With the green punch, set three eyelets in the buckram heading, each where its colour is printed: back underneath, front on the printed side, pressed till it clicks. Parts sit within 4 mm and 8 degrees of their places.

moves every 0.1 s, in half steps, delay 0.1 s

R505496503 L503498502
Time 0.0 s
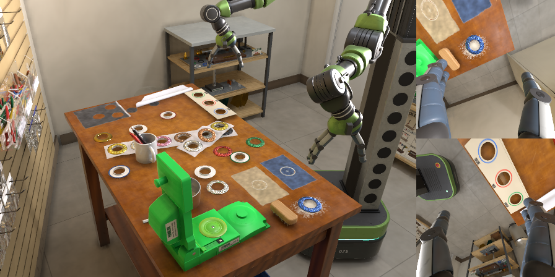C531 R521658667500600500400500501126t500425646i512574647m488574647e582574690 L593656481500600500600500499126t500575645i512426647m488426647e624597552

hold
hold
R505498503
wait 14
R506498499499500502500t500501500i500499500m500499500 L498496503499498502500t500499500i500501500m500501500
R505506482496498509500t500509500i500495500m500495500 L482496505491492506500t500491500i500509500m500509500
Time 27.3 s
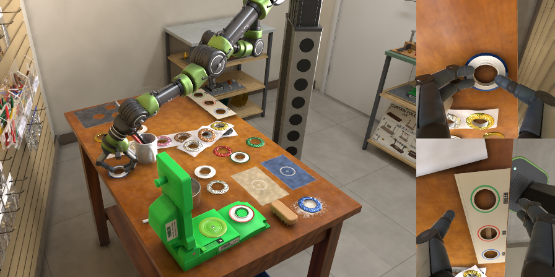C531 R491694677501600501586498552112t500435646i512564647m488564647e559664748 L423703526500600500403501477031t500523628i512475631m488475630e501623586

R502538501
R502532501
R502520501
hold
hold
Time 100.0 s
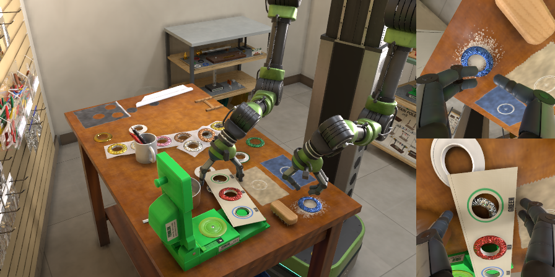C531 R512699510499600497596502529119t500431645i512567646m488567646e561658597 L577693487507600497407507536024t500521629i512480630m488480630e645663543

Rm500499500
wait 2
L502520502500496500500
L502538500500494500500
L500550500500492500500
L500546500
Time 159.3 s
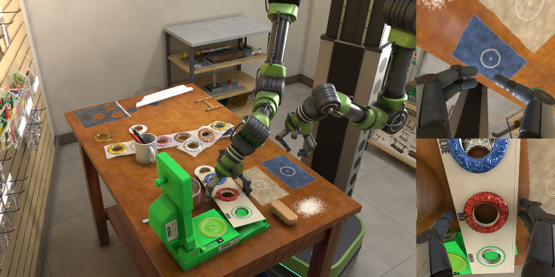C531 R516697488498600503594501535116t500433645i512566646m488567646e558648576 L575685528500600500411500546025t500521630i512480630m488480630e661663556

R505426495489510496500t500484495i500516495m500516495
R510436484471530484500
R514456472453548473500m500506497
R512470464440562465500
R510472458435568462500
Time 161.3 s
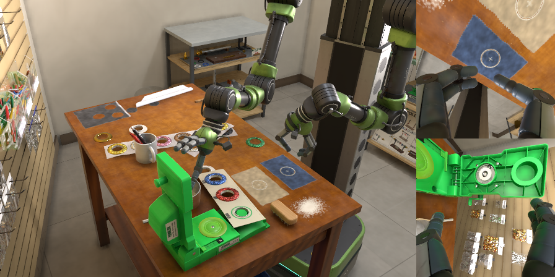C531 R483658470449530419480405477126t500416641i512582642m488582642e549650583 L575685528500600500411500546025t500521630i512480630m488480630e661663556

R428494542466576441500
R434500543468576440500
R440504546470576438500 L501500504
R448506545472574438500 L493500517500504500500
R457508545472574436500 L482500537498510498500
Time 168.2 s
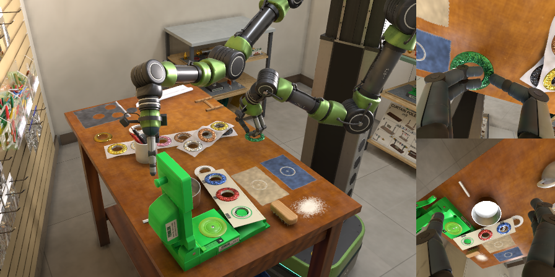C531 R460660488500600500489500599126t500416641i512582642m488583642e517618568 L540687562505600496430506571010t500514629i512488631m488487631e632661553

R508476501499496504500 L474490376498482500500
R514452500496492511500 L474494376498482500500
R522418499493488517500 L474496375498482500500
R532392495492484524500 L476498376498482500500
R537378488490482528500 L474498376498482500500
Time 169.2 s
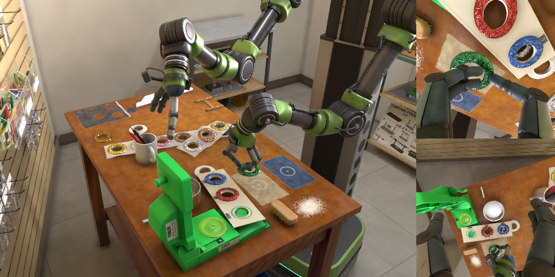C531 R471625478470594485466504594126t500416641i512582642m488583642e524620563 L528685505507600497413508549010t500514629i512488631m488487631e616654535

R546478383489478532500 L474500376498482500500
R544492380489480530500 L475502378498482500500
R541502378488480528500 L476504384498484500500
R540504382488482528500 L478506396498484502500
R535504401490484524500 L483506420498488502500
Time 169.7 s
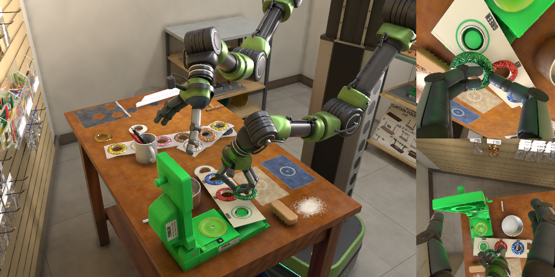C531 R480622451453583471450502587126t500416641i512582642m488583642e533613553 L523686477507600498408508537010t500514629i512488631m488487631e607645521

R527502427493488517500 L489504443498492502500
R514502459 L495502470498496500500
R508500485497496505500
L500498500
hold
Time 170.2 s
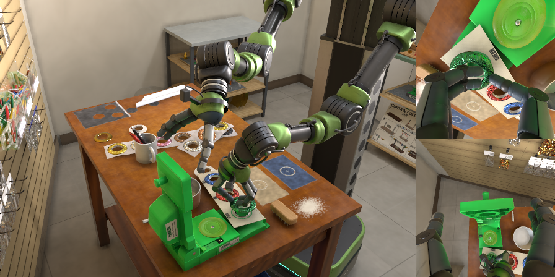C531 R485622437447577464444500583126t500416641i512582642m488583642e538607547 L521687467507600498406507533010t500514629i512488631m488487631e603639514

hold
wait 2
R499498504 L501498504
hold
hold
R501498504
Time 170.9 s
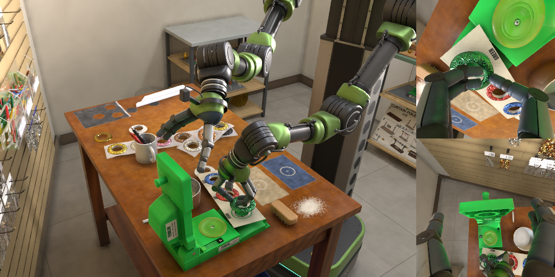C531 R484622438447577464444500583126t500416641i512582642m488583642e538607548 L520687467507600497406508533010t500514629i512488631m488487631e603639515

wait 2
L500508502494500501500
L500518502490500502500
L500528502488500502500
L500528500490502502500
L500524500
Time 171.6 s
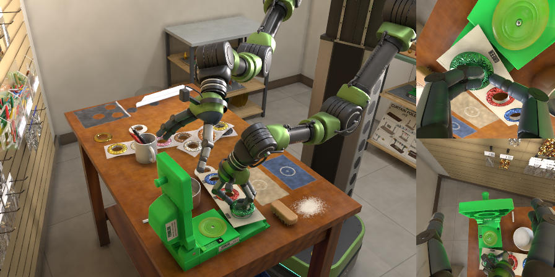C531 R484622438447577464444500583126t500416641i512582642m488583642e537608548 L520691467506599492406509532010t500514629i512488631m488487631e604641516

L502520502t500498500
Lt500499500i500501500m500501500
Lt500501500i500499500m500499500
L500500502t500502500i500497500m500497500
Lt500504500i500496500m500496500
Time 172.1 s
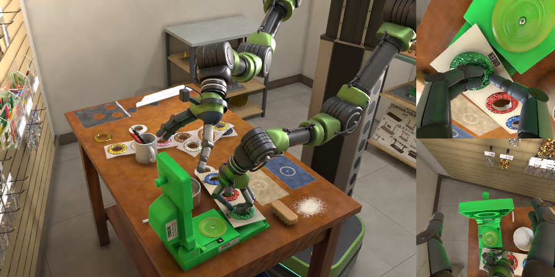C531 R484622438447577464444500583126t500416641i512582642m488583642e537608548 L520694467506599491406509533010t500515630i512487631m488487631e604641517

L500498502t500504500i500495500m500495500
hold
Lm500498500
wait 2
L502480502
L507464503500498500500t500504500i500496500m500496500
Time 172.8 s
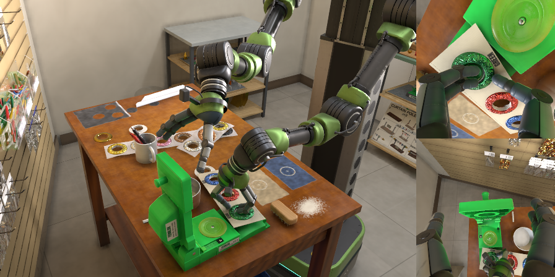C531 R484622438447577464444500583126t500416641i512582642m488583642e537608548 L520694467506599491406509533020t500519630i512482631m488482631e604641517

L525454506t500512500i500488500m500488500
L553456512502496502500t500520508i500480508m500480508
L585466515502494502500t500521514i500483512m500483512
L610478519502492502500m500489511
L625488521504492501500t500507507i500492507m500493507
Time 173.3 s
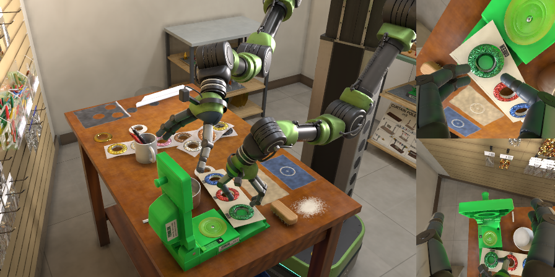C531 R484622438447577464444500583126t500416641i512582642m488583642e537608548 L528686468505599491405508531056t500537637i512465638m488464638e610646519

L629494522504492501500
L629496522504492501500i500497502
L627498522504492501500
L627496524504492501500
L627496522504492501500
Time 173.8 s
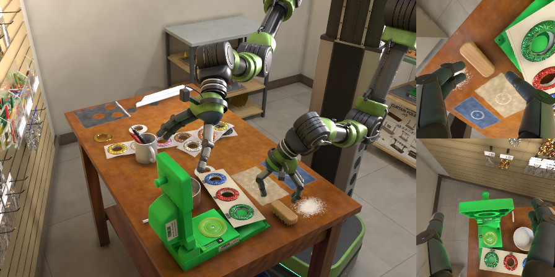C531 R484622438447577464444500583126t500416641i512582642m488583642e537607548 L556684473503600494403504525070t500544644i512457645m488457645e630658529

L629494522504490501500
L629494522504490499500
L627494524504492499500
L627494522504492501500
L627492522504492501500
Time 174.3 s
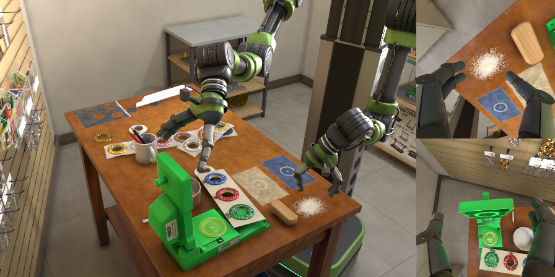C531 R484622438447577464444500583126t500416641i512582642m488583642e537607548 L585683478502600497402502518070t500544644i512457645m488457645e646663542

L623492521504492501500
L602494520504494499500
L577496514502494500500
L544498509
hold
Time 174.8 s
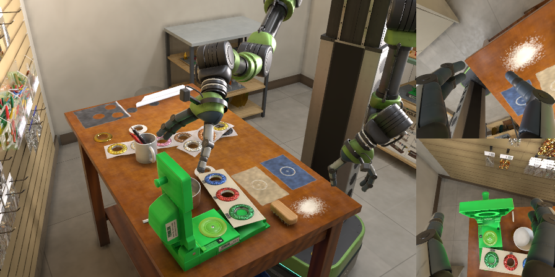C531 R484622438447577464444500583126t500416641i512582642m488583642e537607548 L609682483500600500401500513070t500544644i512457645m488457645e654664554

hold
hold
hold
R494508499
R487520494
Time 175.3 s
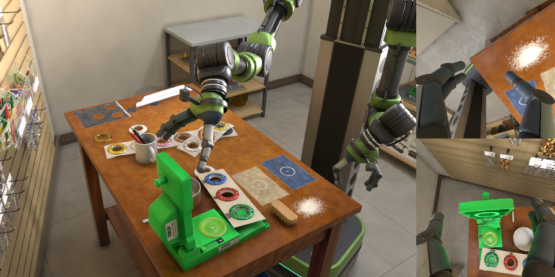C531 R484622438447577464444500583126t500416641i512582642m488583642e537607548 L612682483500600500401500512070t500544644i512457645m488457645e655664555

R478530489
R476534488
R478532489
R482526491
R489516496
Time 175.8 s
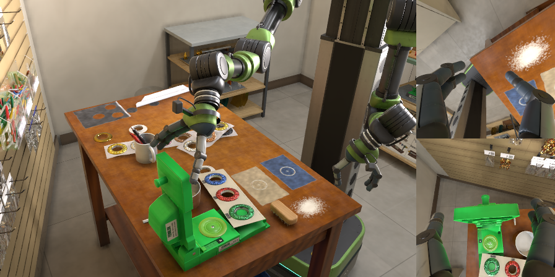C531 R480629435447577464444500583126t500416641i512582642m488583642e535603547 L612682483500600500401500512070t500544644i512457645m488457645e655664555

hold
hold
Rt500505503i500496502m500496502
Rt500513505i500489505m500489505
Ri500489505m500489505
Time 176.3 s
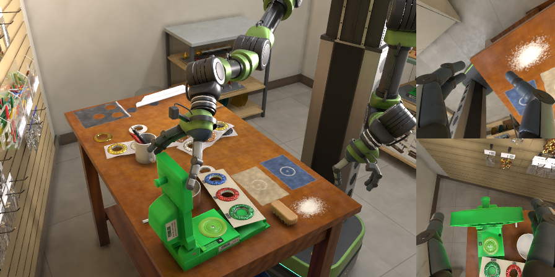C531 R479631434447577464444500583126t500417641i512582642m488582642e535601546 L612682483500600500401500512070t500544644i512457645m488457645e655664555

Rt500510502i500491503m500491503
Rt500504501i500492501m500492501
Rt500500501m500498501
Rt500500501i500494500
Rt500507502i500499501m500496502
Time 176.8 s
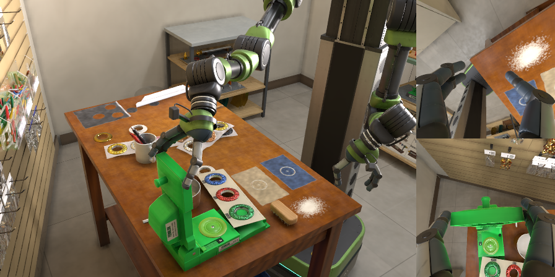C531 R479631434447577464444500583125t500427645i512568646m488570646e535601546 L612682483500600500401500512070t500544644i512457645m488457645e655664555

Rt500512503i500498502m500492502
Rt500512503i500496502m500491502
Ri500494502
Rt500509502
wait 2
R517500516
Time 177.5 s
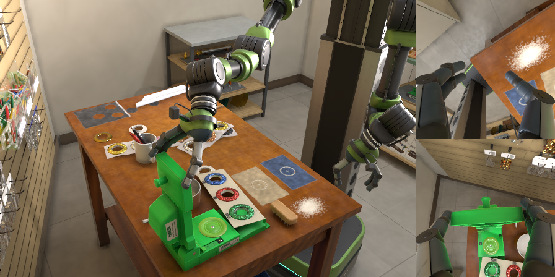C531 R479631434447576464444500583122t500430645i512568647m488570646e535601546 L612682483500600500401500512070t500544644i512457645m488457645e655664555

R537500529
R566506548498502500500
R587512563498502502500
R600522571
R603532573498500502500
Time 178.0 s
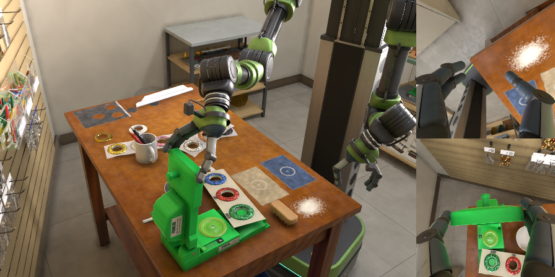C531 R488631440446576463444500583122t500429645i512568647m488570646e541616551 L612682483500600500401500512070t500544644i512457645m488457645e655664555

R598544572
R596556568498502502500
R591566565
R587574561498502502500
R578584557
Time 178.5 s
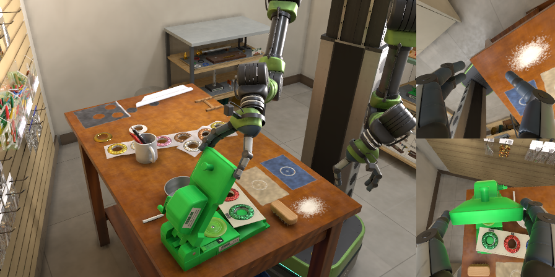C531 R511641455444574462444500583122t500429645i512568647m488569647e554638565 L612682483500600500401500512070t500544644i512457645m488457645e655664555

R573592553498502502500
R564600547
R557606542498502500500
R548612535496502501500
R539616530496502501500
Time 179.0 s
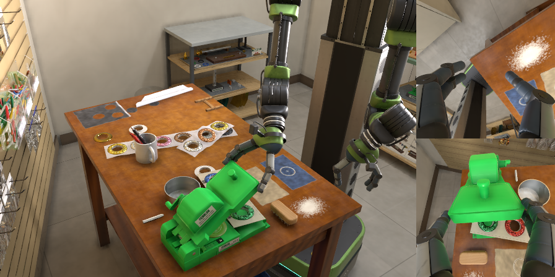C531 R527662466443573462443499582122t500429645i512569647m488569647e564652582 L612682483500600500401500512070t500544644i512457645m488457645e655664555

R530614524496502503500
R521606519i500492502m500494502
R512584512
R507558509t500507502i500494502m500496501
R503530506t500502501i500498501m500499500
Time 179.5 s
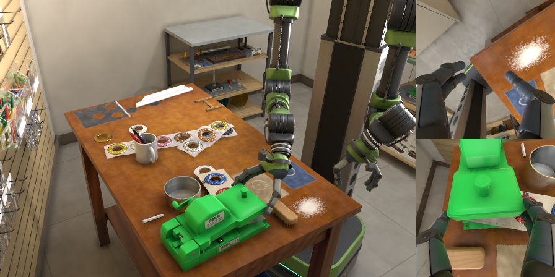C531 R534686471441571461444499583122t500429645i512569646m488569647e568657592 L612682483500600500401500512070t500544644i512457645m488457645e655664555

Rt500499500i500501500m500501500
Rt500498500i500502500m500502500
Rt500497500i500503500m500504500
Rt500497501i500505500m500505500
Rt500494499i500505499m500507498
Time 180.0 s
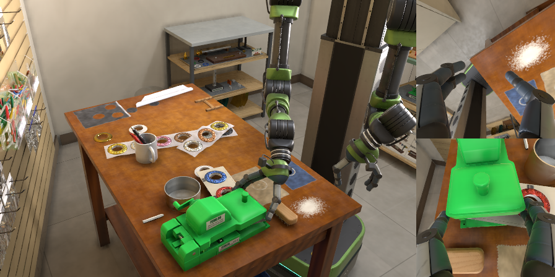C531 R534690471441571461444500583126t500426644i512572646m488571647e568657593 L612682483500600500401500512070t500544644i512457645m488457645e655664555

Rt500496499m500506498
Rt500498499m500505497
hold
Rt500501500
hold
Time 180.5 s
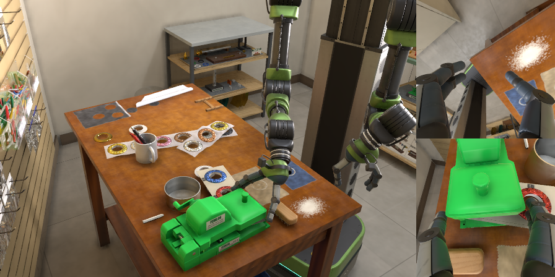C531 R534690471442571461444500583126t500421644i512577645m488579644e568657593 L612682483500600500401500512070t500544644i512457645m488457645e655664555

hold
Rm500499500
hold
R498490502503500495500m500499501
R498480500508500489500m500499501
R498464500513500478500m500498501
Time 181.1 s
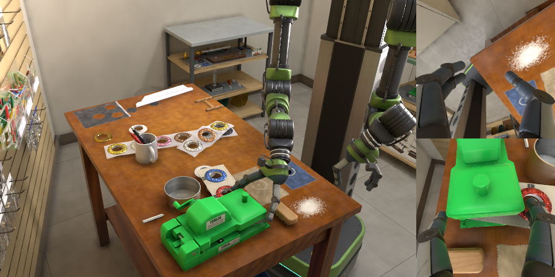C531 R534690471443573462444500583126t500422644i512577645m488579644e568657593 L612682483500600500401500512070t500544644i512457645m488457645e655664555

R498454500518500471500t500503502i500494501m500495502
R496458499521500466500t500511502i500486501m500487502
R494468499523500464500t500512502i500489501m500489502
R494482499525500464500t500512500i500488500m500488501
R491488497525500464500t500511499i500488500m500487500
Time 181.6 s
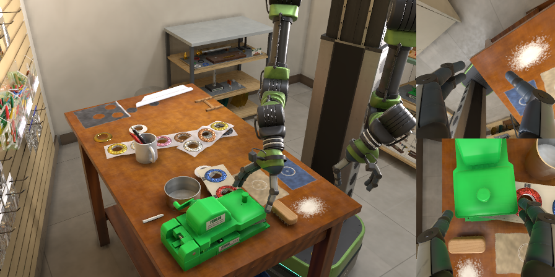C531 R533682471462589474444501583116t500433646i512564647m488567646e563653584 L612682483500600500401500512070t500544644i512457645m488457645e655664555

R491492497525500464500t500511500i500489500m500488500
R491492497523500464500t500506500i500495500m500495500
R491494497523500464500t500505500i500497500m500495500
R491494497523500466500i500498500
R491496497518500471500t500512501i500490501m500490501
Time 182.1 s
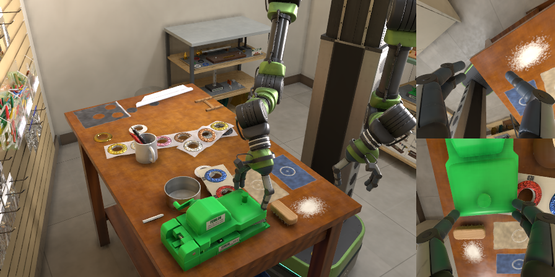C531 R532682470488599492444500583092t500445646i512553647m488554647e556644572 L612682483500600500401500512070t500544644i512457645m488457645e655664555

R496496499513500478500t500504500i500497500m500497500
R498498500508500487500t500499500i500501500m500501500
R500496502
Rm500502500
R501500504
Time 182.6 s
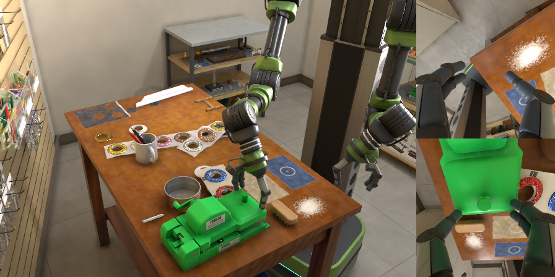C531 R532681469501600500444500583087t500447646i512551647m488552647e550637565 L612682483500600500401500512070t500544644i512457645m488457645e655664555

R501508504
R501518506
R501524506
R501528508
R502532510
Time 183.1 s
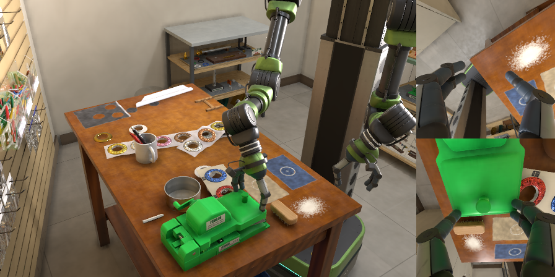C531 R532683470500600500444500583088t500447646i512553646m488552647e550638565 L612682483500600500401500512070t500544644i512457645m488457645e655664555

R502542510i500499500
R502550512
R502558512t500501500
R502560514i500497501
hold
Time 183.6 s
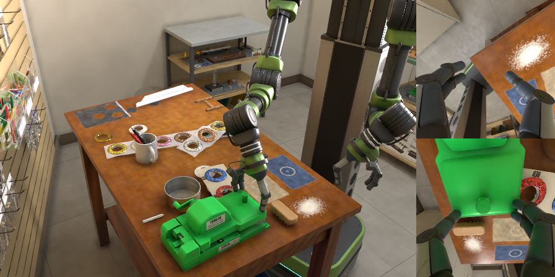C531 R532684470499600499444500583089t500446645i512554645m488553645e550637565 L612681484500600499401500512070t500544644i512457645m488457645e655663555

hold
Ri500496502m500499503
R502560514
Ri500495502
Ri500495502m500499503
Rt500502501
Ri500494502m500499503
Rt500502502m500499503
hold
Ri500493502m500499503
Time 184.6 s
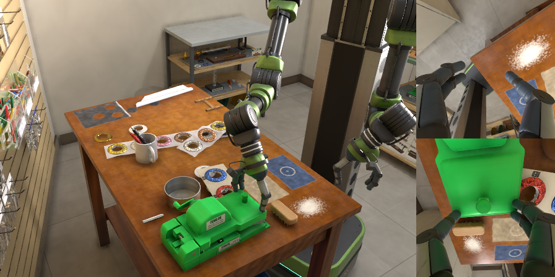C531 R532684470499600500444499583089t500446645i512554647m488552646e550637565 L612681484500600499401500512070t500544644i512457645m488457645e655664555

R502562514m500499503
hold
Ri500493501
Rt500504500i500496500m500497501
Rt500510500i500493500m500492500
Rt500516500i500489500m500488500
R502562514t500512501i500490501m500492501
R502564514t500508501i500492501m500493502
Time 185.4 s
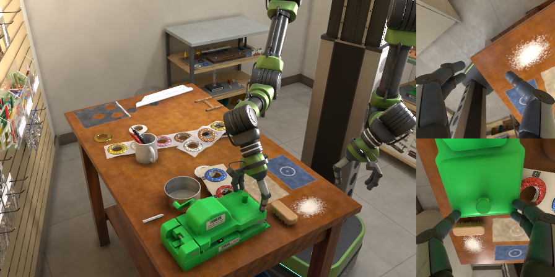C531 R532684470499600500444500583089t500447645i512554646m488553645e550637565 L612681484500600499401500512070t500544644i512457645m488457645e655664555

R502566516t500506501i500493501m500495502
Rt500505501i500494501m500496502
Rt500504501i500495501
Rt500503501m500497502
Ri500496502m500498502
Rt500502501i500497502
R502564514
R502552512
R501538508
R501522506m500499502
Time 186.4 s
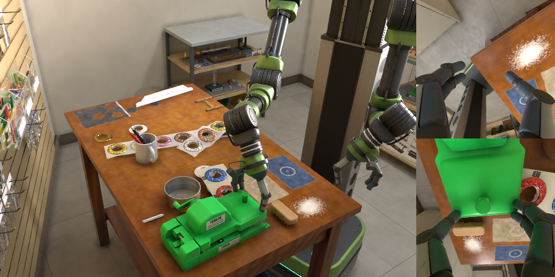C531 R532684470499600500444500583089t500446644i512554645m488552645e550637565 L612681484500600499401500512070t500544644i512457645m488457645e655664555

R501512504
R501520506t500501501
R502532510
R502544512
R502556514
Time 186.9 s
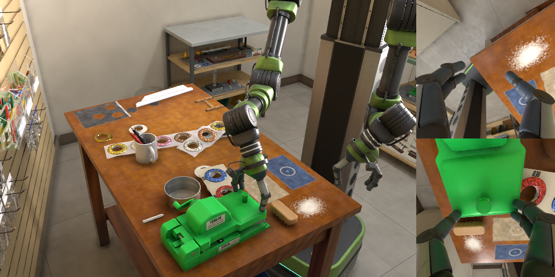C531 R532684470499600500444500583089t500447645i512554646m488553646e550637565 L612681483500600500401500512070t500544644i512457645m488457645e655664554

R502568516
R503576518
R503578518i500497501
hold
R495506495500500500500
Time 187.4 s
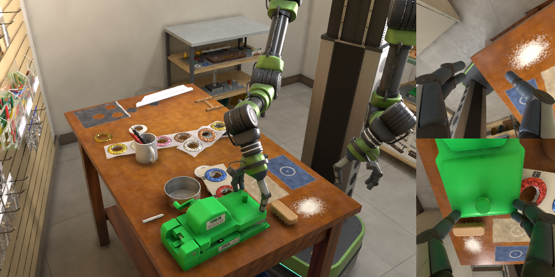C531 R532684470498600499444500583089t500446645i512554645m488553644e551637565 L612681484500600499401500512070t500544644i512457645m488457645e655663555

hold
hold
R498508500
hold
R501504504
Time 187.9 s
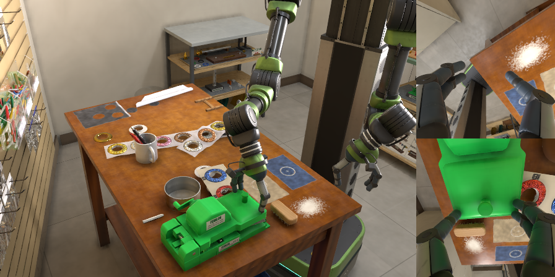C531 R531684469498600500444499583090t500447645i512554646m488554646e551637565 L612682483500600500401500512070t500544644i512457645m488457645e654664554

R501494504t500502501i500496501m500497501
R501488504498500500500t500500501i500498501m500499501
R503488504495500505500t500491501i500508501m500509501
R505492505492500511500t500478499i500521499m500521499
R507498507487500520500t500476497i500523497m500520498
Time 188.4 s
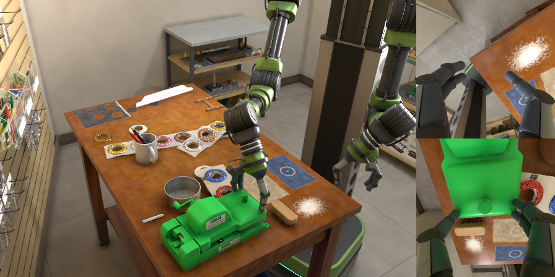C531 R531682469497600498444500583098t500442647i512557648m488557647e551638565 L612682483500600500401500512070t500544644i512457645m488457645e655664555

R505500507482500525500i500517497m500517497
R506502509480500529500
R507500509480500529500
R507500509481500531500
R507500507479500532500
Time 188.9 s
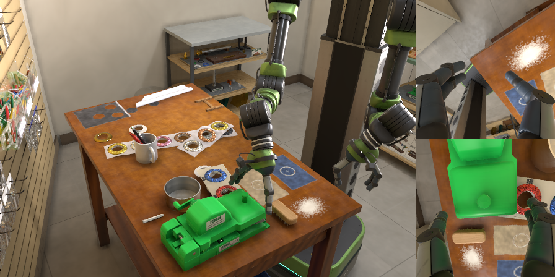C531 R532682470477596484444500583126t500421644i512578645m488578644e557646574 L612682483500600500401500512070t500544644i512457645m488457645e655664555

R507502507479500532500
R507502509478500530500
R507502509478500530500
R507502509481500531500
R507502507481500531500
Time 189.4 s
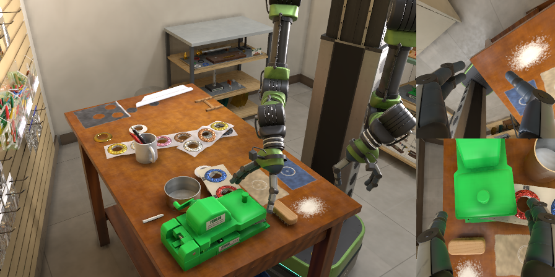C531 R533682471455584469444501583126t500421643i512578645m488579644e564653584 L612682483500600500401500512070t500544644i512457645m488457645e655664555

R505500507482500527500
R505502505485500521500
R503510506490500514500
R503526504
R501542504
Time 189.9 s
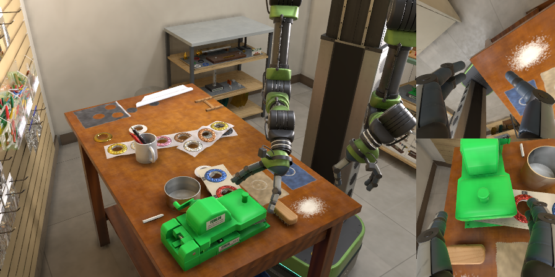C531 R534683471442571461444500583126t500421643i512578645m488579644e568657592 L612682483500600500401500512070t500544644i512457645m488457645e655664555

R500550502
R498544502
R500528502
Rm500499500
R500502502
